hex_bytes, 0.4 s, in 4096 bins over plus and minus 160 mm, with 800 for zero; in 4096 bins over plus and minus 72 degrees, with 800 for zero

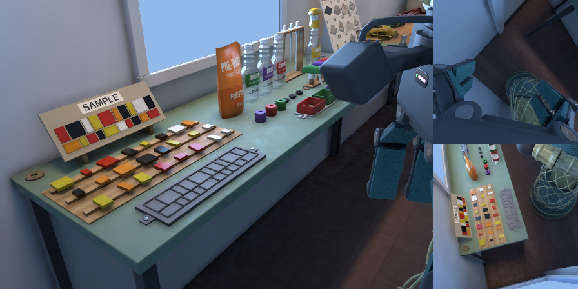R 130 178 191, -6 100 1, 18 0 98, 112. Camera 414, -3 43 90, 100 7 0

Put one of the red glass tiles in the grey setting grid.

99BC347FF7E586E8E0002
